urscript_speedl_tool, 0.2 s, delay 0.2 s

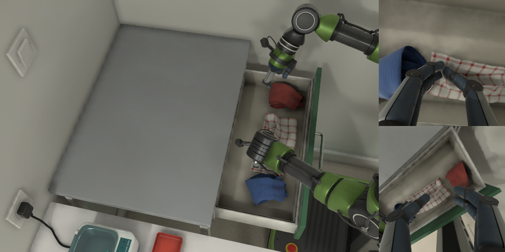R 199 1064 804, -4 100 8, 71 -3 70, 46, tips 0 -32 145, 12 31 147, -12 31 147. L 146 1241 602, 0 100 -1, 22 1 98, 0, tips 0 9 146, 12 -4 147, -12 -4 148. Base. Camera 1277, -6 85 52, 100 7 0

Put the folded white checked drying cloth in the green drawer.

speedl(in_tool([0.000, 0.000, 0.000, 0.00, 0.00, 0.00]), a=5) # right
rq_move(163) # right
set_thumb([0.000, 0.000, 0.000]) # right
set_index([0.000, 0.000, 0.000]) # right
set_middle([0.000, 0.000, 0.000]) # right
speedl(in_tool([0.011, -0.014, -0.013, 0.01, 0.00, -0.73]), a=5) # left
rq_move(255) # left
set_thumb([0.000, 0.000, 0.000]) # left
set_index([0.000, 0.000, 0.000]) # left
set_middle([0.000, 0.000, 0.000]) # left
set_base([0.000, 0.000, 0.00])
